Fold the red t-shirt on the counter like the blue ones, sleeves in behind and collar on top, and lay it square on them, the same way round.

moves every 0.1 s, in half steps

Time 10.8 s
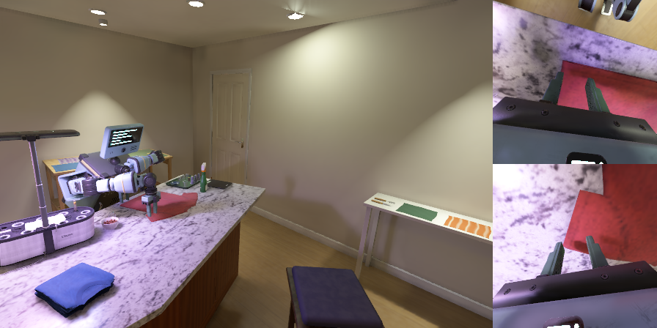C515 R369679592502600499535500594040e293633579 L306680639500600500535500594040e340619708

R500526502 L498518496
R500522504500500502500 L498518496
R500520502 L498516498
R500516502 L498512500
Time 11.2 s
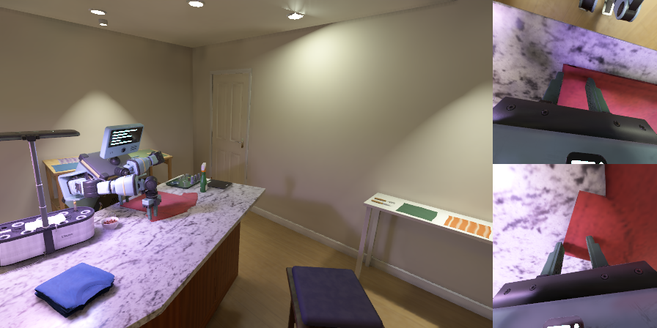C515 R369684592500600500535500594040e293636579 L305684638500600500535500594040e340621707

R500510500 L498508500
R500504500 L500504500
R500502500 L500502500
hold
hold
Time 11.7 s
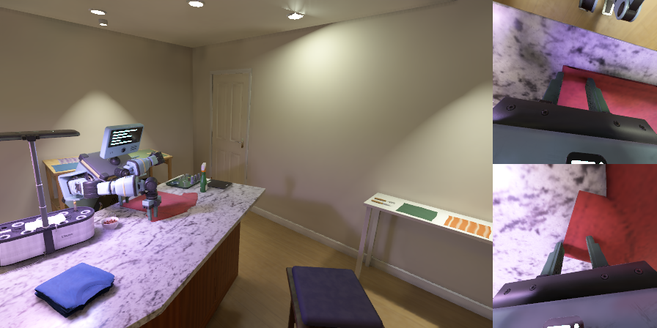C515 R369685593500600500535500594040e293636579 L305685638500600500535500594040e340621707

R502500504 L500502500
R505502508 L500504502
R505504508 L500504502
R502506504 L500504500
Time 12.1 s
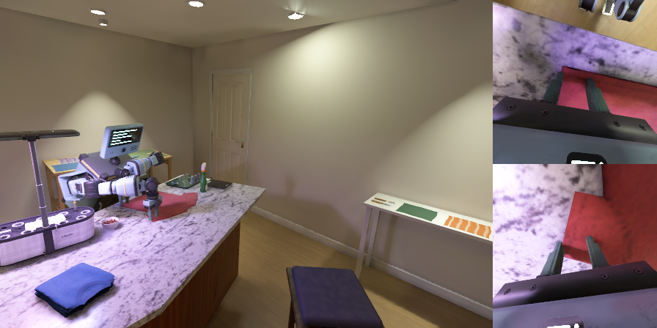C515 R370686594500600500535500594040e294637579 L305686639500600500535500593040e340622707

R500508500 L500506500e498494502
R498508500 L500506500e498494502
hold
R500506500500500502500
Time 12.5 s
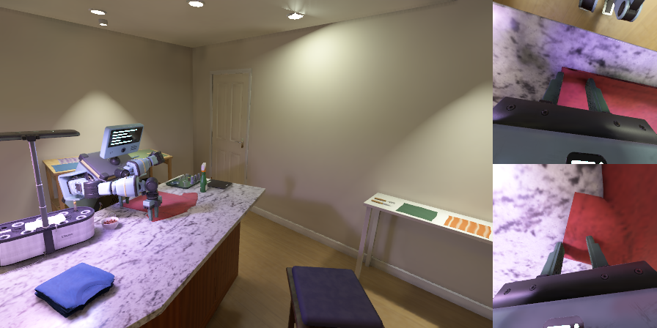C515 R370686594501600500535500594040e294637579 L305687639500600500535500594040e340621707

hold
hold
L500502500
R500506500500500500494 L500504500500500500494
R500506502 L500504502
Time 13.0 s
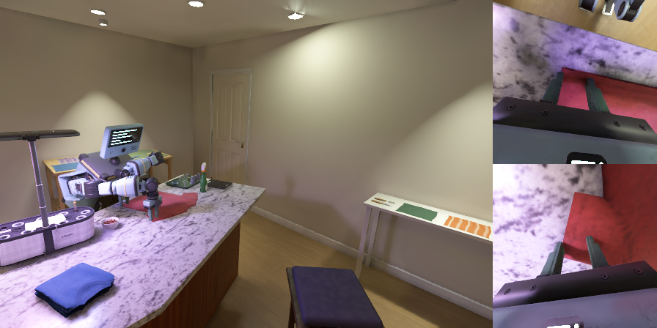C515 R370686594500600500535500594035e294637579 L305687639500600500535500594040e340621707

R502506504500500500494 L502504504500500500490
R502506504 L503504506
R502506504500500502495 L503504506500500500494
R503506506 L503502506
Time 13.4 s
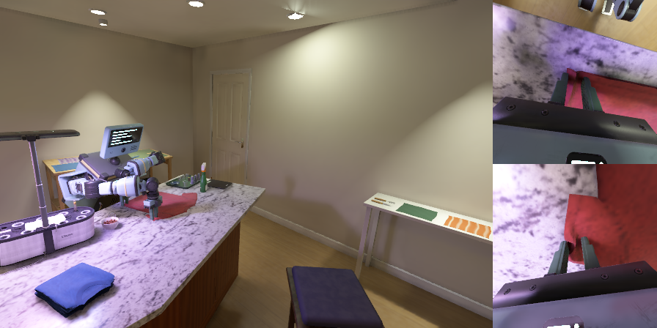C515 R370686595500600500535500594024e295637580 L305687640500600500535500594024e340621708

R503506506500500500495 L503504506500500500495
R503506506 L503504506
R503506506500500500495 L503502506500500500495
R503506508 L503504506
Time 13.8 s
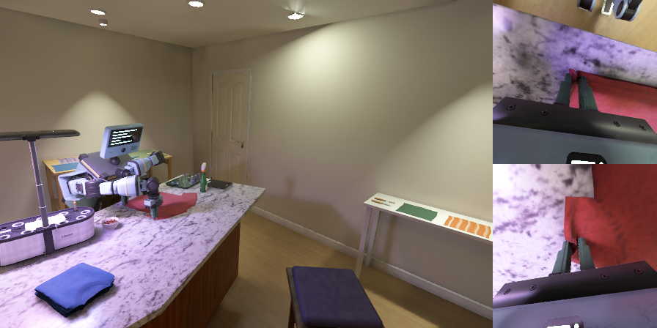C515 R371686596500600499536500593014e295637581 L306687641500600500536500593014e341621709

R503506506502500500495 L505504506500500500495
R503506508 L505504506
R503506506500498502495 L503504506500500500495
R503506506 L503504506
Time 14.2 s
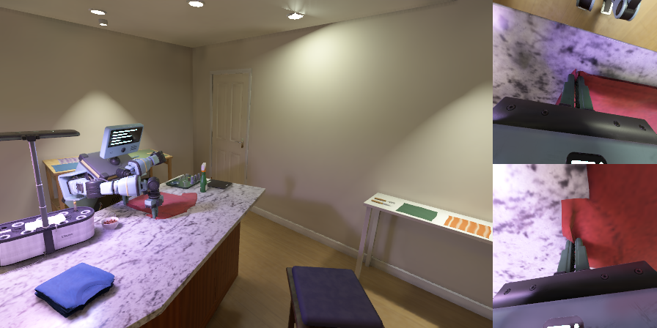C515 R371686597500600500535500594004e296637581 L306687642500600500535500593004e342621710

R503506506500500500500 L502504504
hold
hold
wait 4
Re500508498
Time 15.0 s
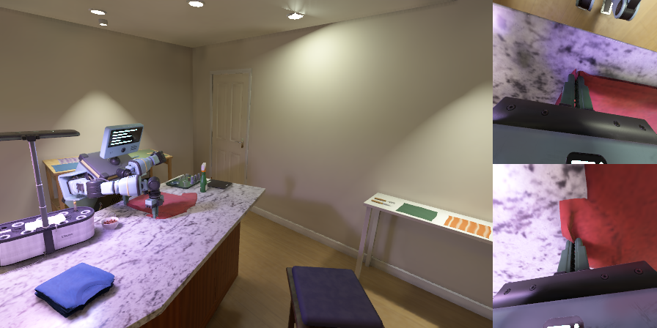C515 R372686598500600500535500594004e296637582 L306687642500600500535500593004e342621710

Re504518498
R500504500e502522496
R500496504e500506500 L502500502
R503486510498500498500e503486506 L502496504498500500500
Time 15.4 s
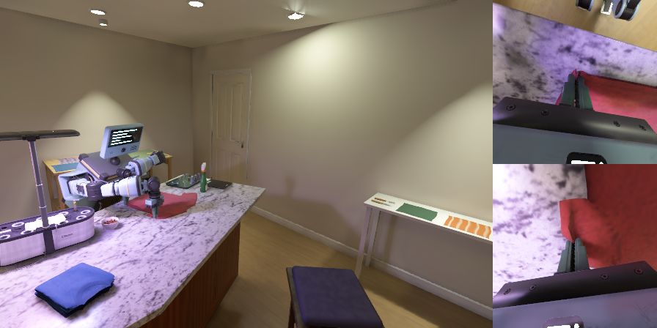C515 R372686598500600500535500594003e296640581 L306687643500600500535500593004e342621710

R506474515496500496500e505484509 L503490508
R508464519496500496500e504478514 L503486508496500500500
R509462523496500496500e508480517 L503484508496500502500
R511460527493500495500e508480519 L503484510496500502500
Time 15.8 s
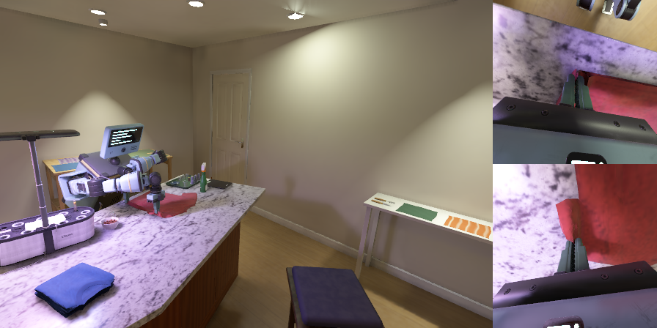C515 R373679602503600497535502594003e298635584 L307684644499600498535502593004e343619713

R511462527493500495500e510480521 L503484510496500502500
R509464529493498495500e508476521 L503484510496500502500
R509466529491498495500 L503484512494500501500
R511470531491500495500 L503484512494500501500
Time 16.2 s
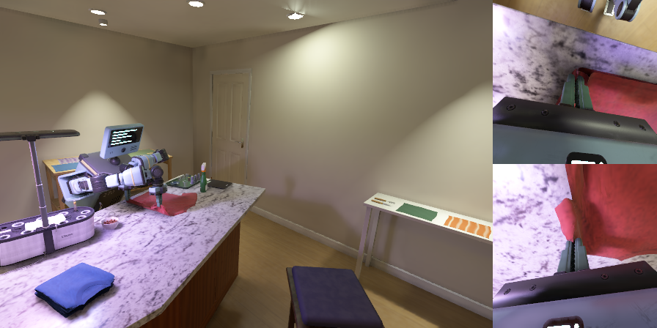C515 R375671608507599491535506594003e300630589 L308681646498600494535506593004e345618718

R514470533491500495500 L506484513492500503500
R514470535489500495500 L506484513491500505500
R514472537489498493500 L506486515491500505500
R514476539489498493500 L506486515490500503500
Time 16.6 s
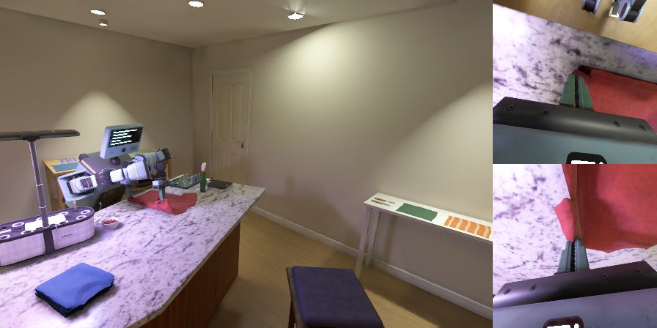C515 R378664616511598484535511593003e302626596 L309677650495599488535513593004e348618724

R514480539487498495500 L504490514488500503500
R514486539487498495500 L503492512489500505500
R514496539489498493500 L505496511489500505500
R514504539489498493500 L505500509490500503500
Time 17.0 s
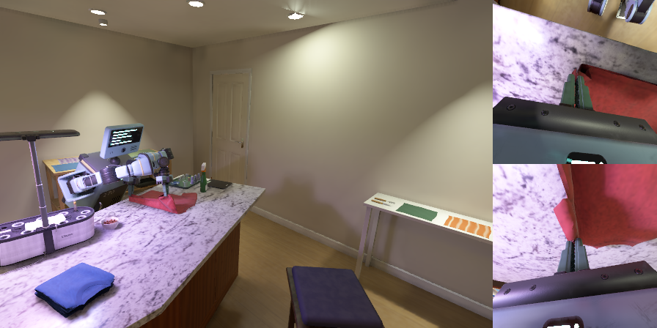C515 R382661625516596475534518592003e305624604 L310675652492598479534522591004e351619732

R514512537487498493500 L503502510490500503500
R514518539487498493500 L503502510488500503500
R514522539487498495500 L503502510489500505500
R514524539489498495500 L503504508489500505500
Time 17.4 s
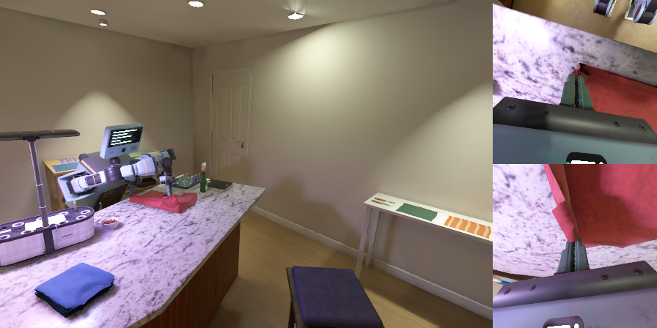C515 R385665633520592467534525591003e308624612 L311676654490595472533530589004e354622738

R512524535489498495500 L503504506488500503500
R511524529489498495500 L500504504490500503500
R509526527490498497500 L500506504490500503500e507508523
R509528525488498497500 L502508502491500505500
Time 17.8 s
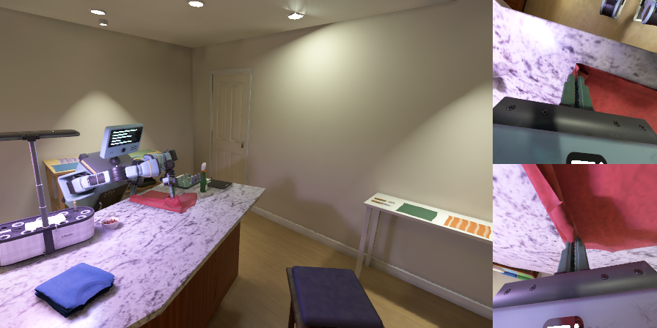C515 R387670640523589461534531589003e311627619 L311677655487593465533537587004e355624743

R509528523488496497500 L502512500491500505500
R509530523490496497500 L500516500488500503500
R508530519490498497500 L500516500488500503500
R506528517490498497500 L500514500490500503500
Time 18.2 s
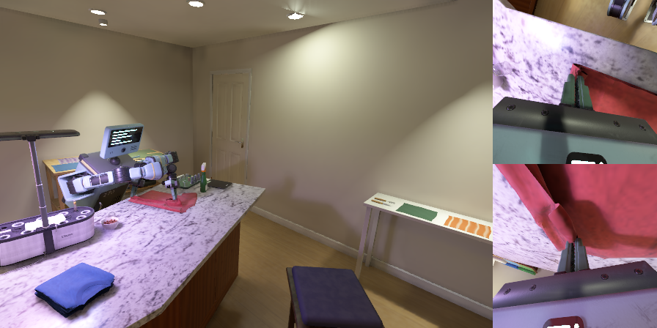C515 R389676645526585454532538587003e313630625 L311680656484589458531545584004e357628747

R506524513492498497500e508524513 L500512500492500503500
R503520510494498499500e509526511 L500512498494500503500
R503514506 L500508498
hold
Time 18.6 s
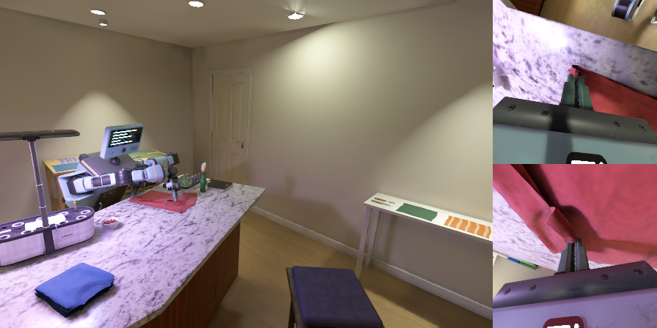C515 R390682648528582449532542585003e315634627 L311682655483587453530550581004e358631749

hold
hold
hold
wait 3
R500500500500500500510 L500500500500500500510
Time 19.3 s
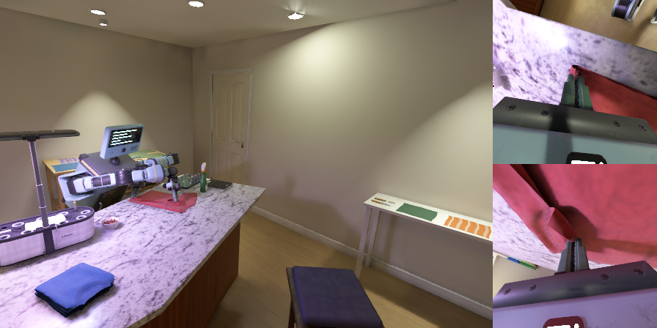C515 R390682648528582449532542585003e315634627 L311682655483587453530550581004e358631749

R500500500500500500506 L500500500500500500506
R500500502500500500508 L500500502500500500507
R500498502
R500498504500500500513 L500500502500500500518
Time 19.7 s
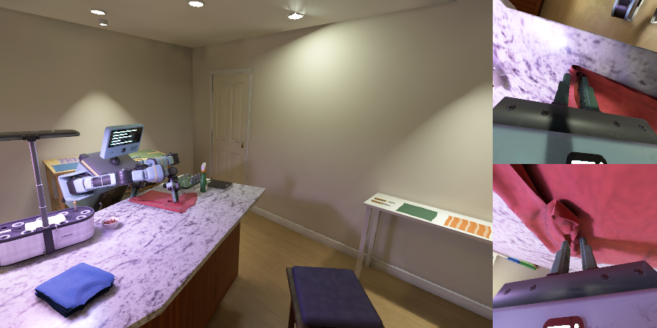C515 R390681648528582449532542585019e315634628 L311682656483587453530550581018e358631749

R502498504e504512504 L500498502
R502498504e504516502
Re504516500
Re504518498 L500500500
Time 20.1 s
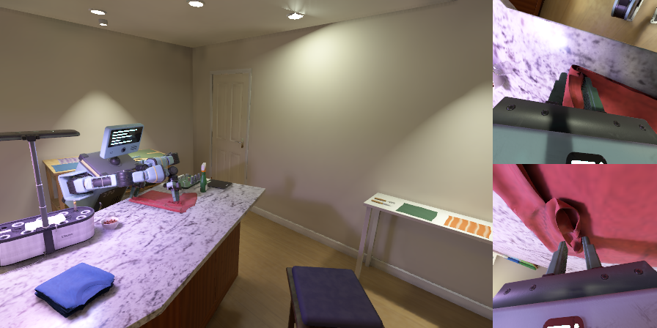C515 R391681649528582449532542585027e315637628 L311682656483587453530550581028e358631749

Re504520496
R498496502500500500503 L502496502500500500503
R501492506 L502492504502500500500
R501492508 L501492506
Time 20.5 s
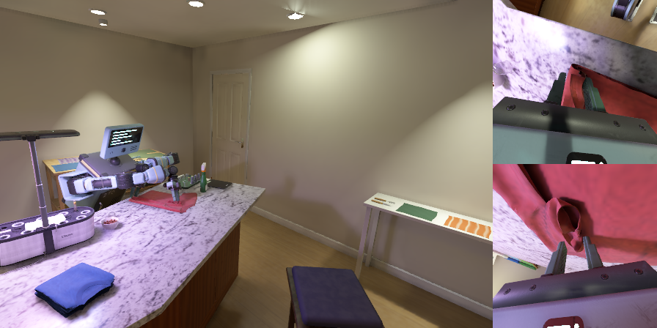C515 R391680649528582449532542585030e316639628 L312681656483587454530549582031e358631750

Re502508504
R500498502
R500498502502500500503e502514498 L502498500502500500500e500498500
R501488508504500498500e500502502 L503490508504500498503e494484501
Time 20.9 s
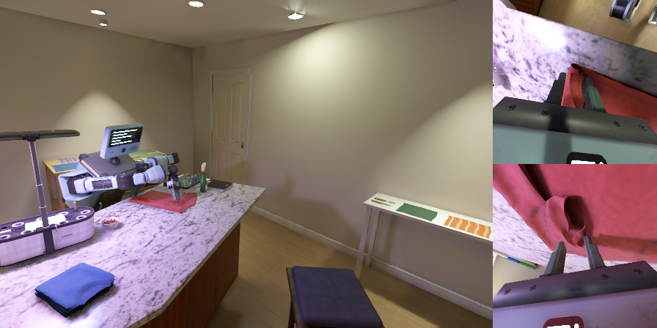C515 R391679650528582450532541585033e316641628 L312680657483587455530549582031e358630750

R501480512e499494508 L503482512506500497500
R499484510502500498500e503502506
Re502522502
Re504528500 L502500500
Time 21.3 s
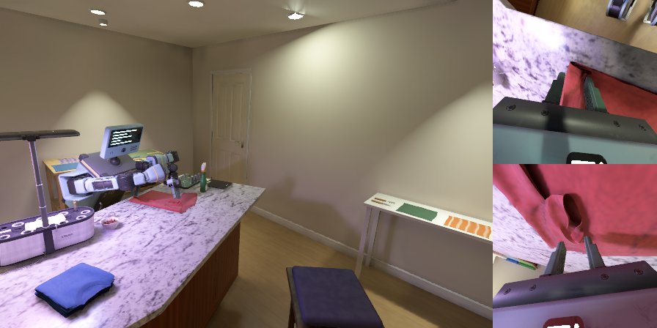C515 R391677652529582451532540586033e316643629 L312678659484589457531546583034e357628751

Re504526504
R500496504500500500503 L500496504504500498503
R501480510504500498500 L503484512508500497500
R499476512506500497503 L506476517510500497500
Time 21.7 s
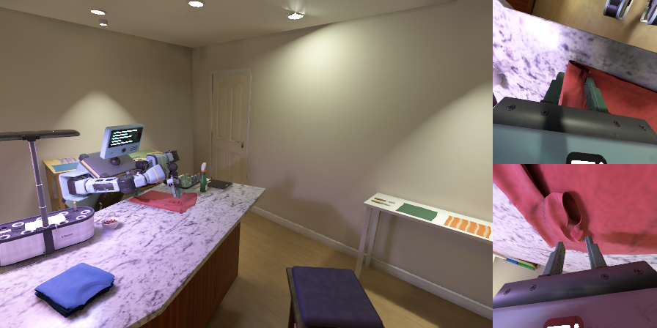C515 R391675653529583452533538586036e317645630 L313677660485590459532543584037e357626751

L508472521510500497500
R500498502 L506478519510502497500
L503490512
R500500500 L500498502502500500503
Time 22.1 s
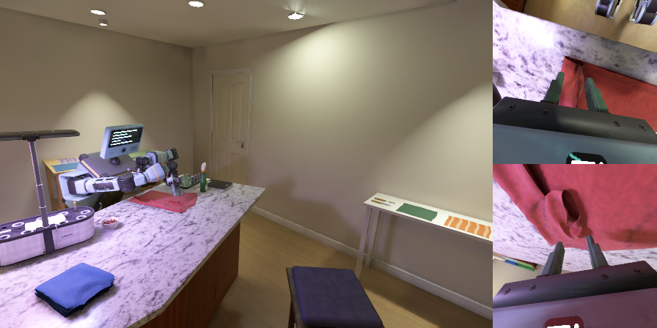C515 R391673653530583454533537587040e317644631 L314672663487593465533537587037e356623752

L500500500
hold
hold
hold
R495496492502500500500 L506496521504500498500
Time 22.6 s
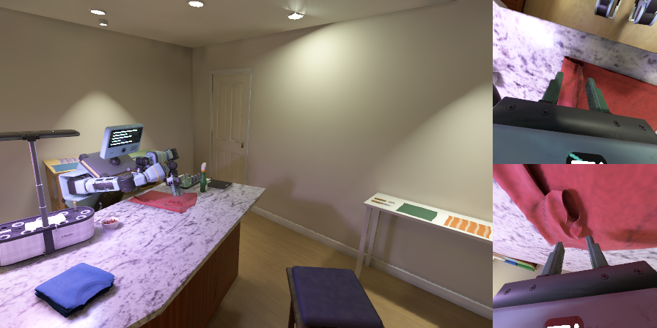C515 R391673653530583454533537587040e317644631 L314672664487593466533537587040e355623752

R490494485506500501497 L513492543508502495500
R484492480508502503500e496486462 L518488556511504493500e492486541
R479492478508502503497e493478456 L523488564515504492500
R477490476508502503500e491480453 L530488569515506490500
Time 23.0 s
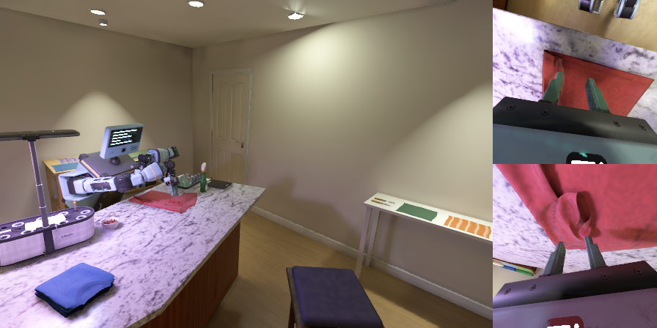C515 R387671649528587458533532589036e315641623 L319670677491596475537527589040e354621761

R475492475511502505500 L532488573515508490500
R471490475513502505500 L536486572515510490500
R467492477513502505497 L540486572515510490500
R465490478511502505500 L542486568515510490500
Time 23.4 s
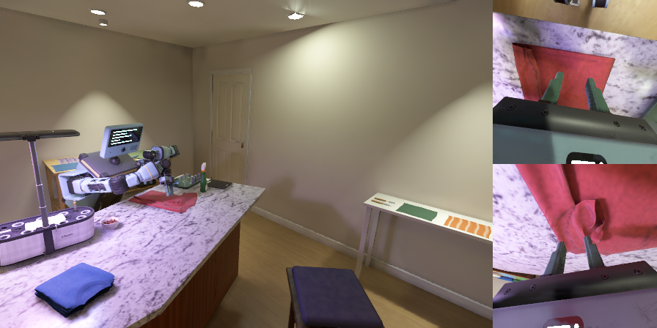C515 R380669644525591466533525591033e313641612 L328666693497599485545514588040e352621773

R464492480511504505500 L543486562515510488500
R464494484511504505500 L544488551513512489500
R462496488509502507497 L545490543509514489500
R463498492509502507500e462408462 L544494529507512491500e494506517
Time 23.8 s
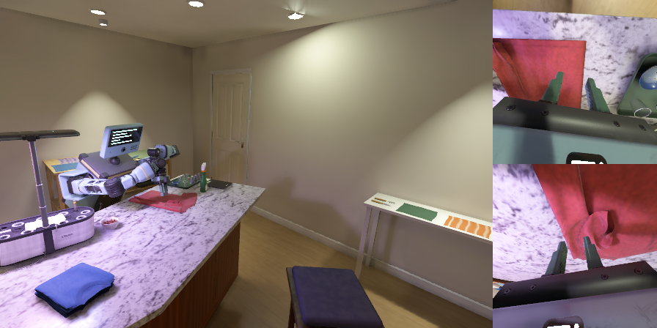C515 R372668641521594473533519592030e310642604 L338664703505600493554504584040e350623782

R462498498509502507500e458394464 L542496517505512491500e495504513
R453496497509504507500e465432472 L547498505501516492500e499506506
R452500503507502507495e477468478 L556500494499518492497
R451504508505502509500e484486480 L565502487497520494500
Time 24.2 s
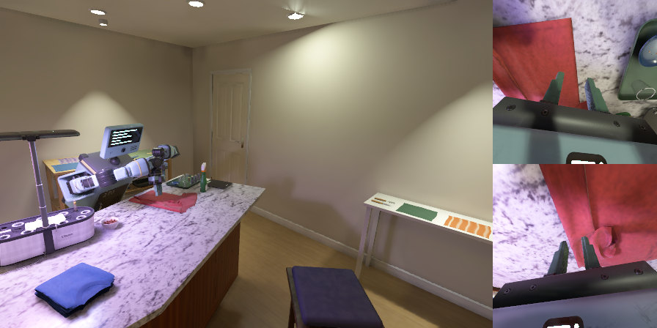C515 R363668641517596477534517592025e303626597 L347664704509599493563500578038e350625783

R445504510507502509497e485494477 L572500482495524494500
R439504511507502509500e483494476 L578502477495526494500
R437504511505502509500e480482480 L582502475495528494500
R435506511505502511500e480480482 L581502473493528495500
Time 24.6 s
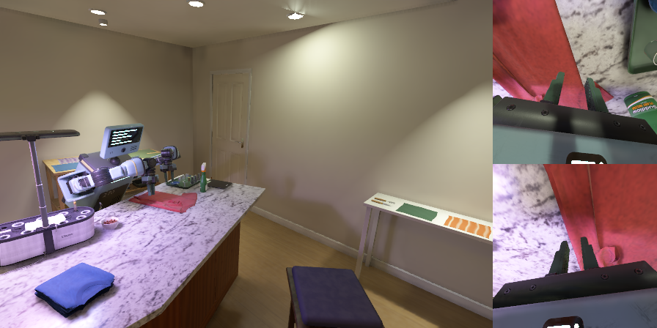C515 R348669644509598481535515593022e299624592 L366664698510599487579500562037e352628781

R435508513505502511495 L578502473493528495500
R439508513505502509500 L569502472493528495500
R443508512503502508497 L561502471493528495497
R449506510503502508500 L547502471493524495500
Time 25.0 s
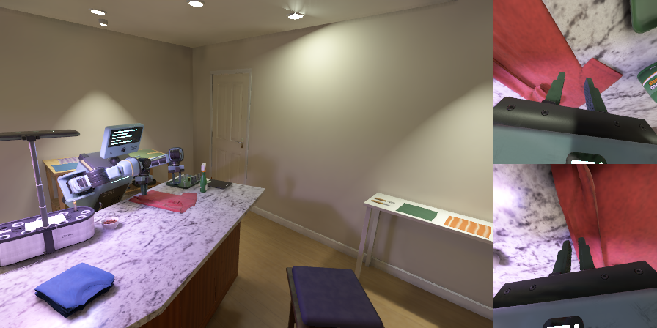C515 R335671647502599484535514593014e296623589 L381664692509598480590500544034e355632775

R455506511503500506500 L531504470494522497500
R461508510502500504500 L518506466494522497500
R467508508500500504500 L509506459496520496500
R469506509500500504500 L504508447496520498500e508498461
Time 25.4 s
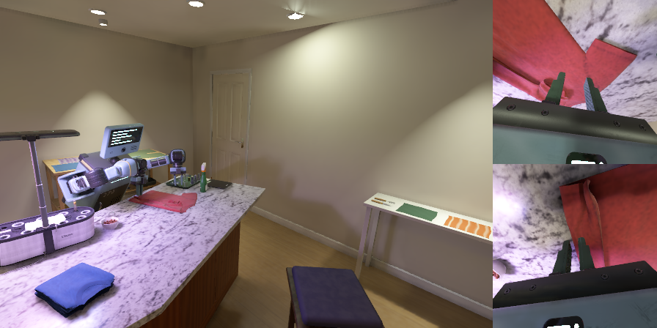C515 R327672649499599485535514593014e295623587 L384666683507596475596500528034e357634769

R467506510502500504496e496496498 L501510436494520499500
R469508509e496496498 L498512428494520499500
R471508511e498496500 L497516420496520498497
R471508511500500502500 L497516418496520498500
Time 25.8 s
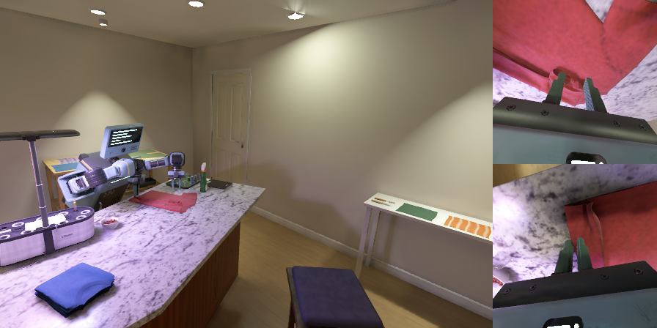C515 R320674651498599486535514593009e294623586 L384669667503595470599500513031e359635757

R473510511 L497518418494518499500
R477510513502500502500 L497518420494516499500
R479510512502500504503 L496518426496514500500
R483510510500500502503 L497518434496512500500
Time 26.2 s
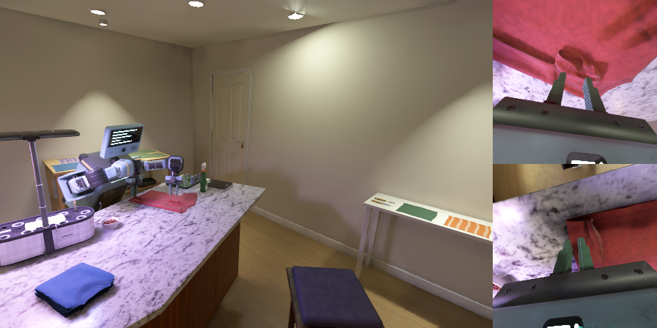C515 R315676654496599487534514593012e295623587 L383672652500594467600501502031e359638741

R487510509500502502495 L498520446498510498500
R491510511 L500520462498508498500
R493512511 L501518476
R499512510 L501520492
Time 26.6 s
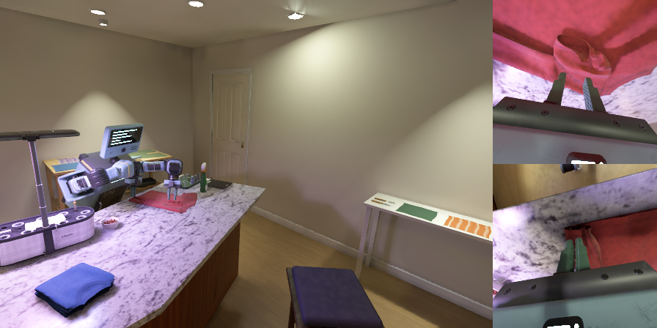C515 R313679656495599487535514593005e296624588 L383677642498594466600500496031e358641733

R501514508498500500500 L502522502e503504506
R503516510496500502500 L503522510
R503516510496500502500 L504520514
R505514509 L504518516
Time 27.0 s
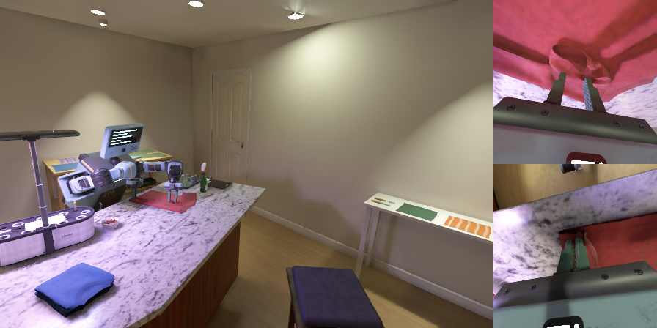C515 R314682658494599485535517592005e299625591 L383682644498594466600500496031e359642735

R505512511498500500500 L504512516
R506508513e508494517 L506508517
R506504515 L506506519
R506502517 L507502523
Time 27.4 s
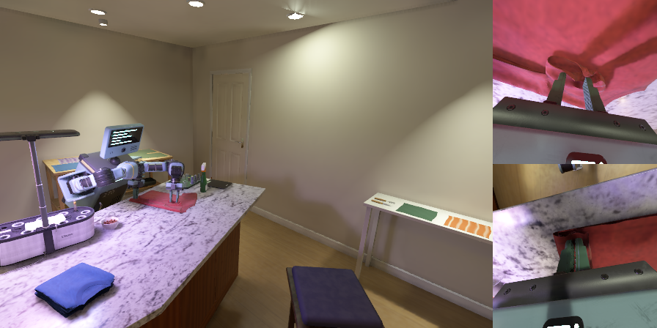C515 R315683661494598484535517592005e301625594 L385683648498594466600500496031e360644739

R508502521 L507502525
R509502523 L507502527500502500497
R509502523 L509502531
R509502523 L509500529
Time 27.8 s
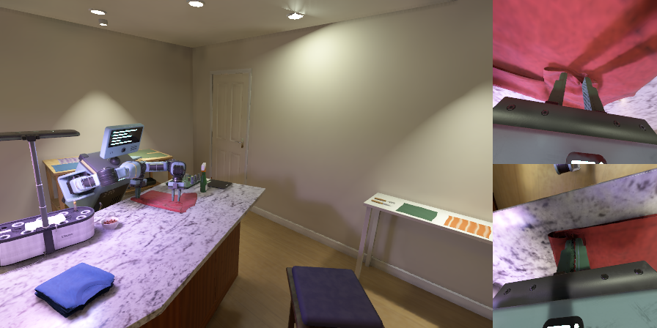C515 R317684666494598484535517592005e304625599 L387684655498594465600500495028e361645745

R508502521 L509500529
R506502519 L507502529
R506502519 L507502527e501496524
R506500517 L507500523
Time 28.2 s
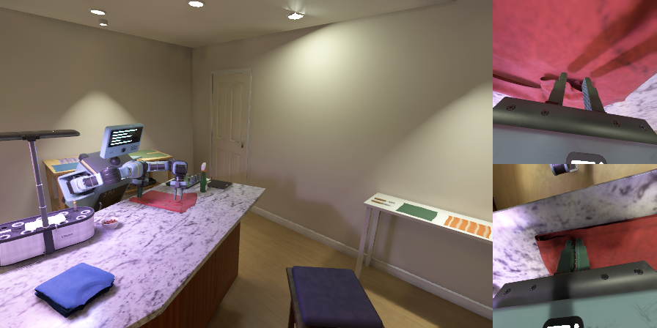C515 R318684671494598484535517592005e306625604 L388684661498594465600500495028e361645750

R506500513 L506498517
R503500508 L505500509
hold
hold
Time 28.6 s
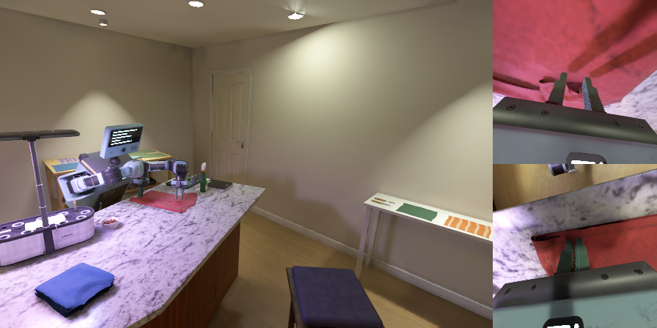C515 R319684672494598484535517592005e307625605 L389684663498594465600500495028e361645752

R502498504500500500504 L501496506500492500503
R503494510500500500506 L504492514500486500500
R506490515502500500500 L504488520500480500500
R506488517502500498503 L506486521500476500500
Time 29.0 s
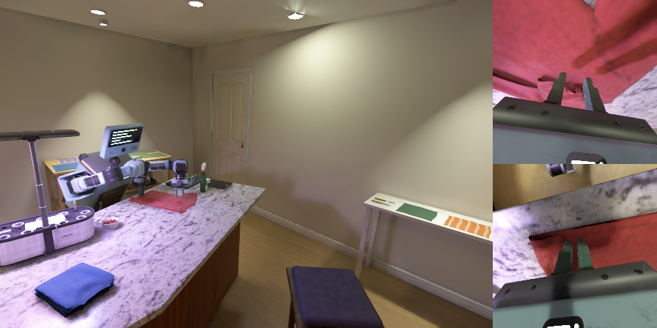C515 R320683674494599484535517592011e307625607 L390682665501594465600500505031e361644755

R506488519502500498500 L506484521500474500500
R506488521504500500503 L509484525500470500500
R507490523504498500500 L509486525500468500500
R507492523504500498503 L509488525500468500504e494482523
